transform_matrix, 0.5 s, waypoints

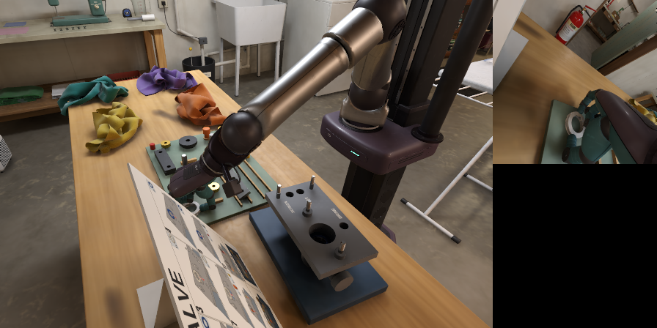R 678 109 5, -4 -13 -99, 94 -34 0, 24, tips 16 20 106, 17 74 107, 6 44 65, -10 41 59, -21 40 53. Base. Camera 793 585 492, -38 -71 -59, -89 46 1
matrix: 0.337 0.940 -0.044 0.678 0.931 -0.340 -0.133 0.109 -0.140 0.003 -0.990 0.005; gripper: 0.024; thumb: 0.016 0.020 0.106; index: 0.017 0.074 0.107; middle: 0.006 0.044 0.065; ring: -0.010 0.041 0.059; little: -0.021 0.040 0.053
base: 0.000 0.000 0.000

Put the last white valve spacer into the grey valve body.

matrix: 0.337 0.940 -0.045 0.678 0.931 -0.340 -0.133 0.110 -0.140 0.003 -0.990 0.058; gripper: 0.009; thumb: 0.016 0.023 0.106; index: 0.016 0.070 0.106; middle: 0.006 0.045 0.065; ring: -0.010 0.042 0.058; little: -0.021 0.041 0.052
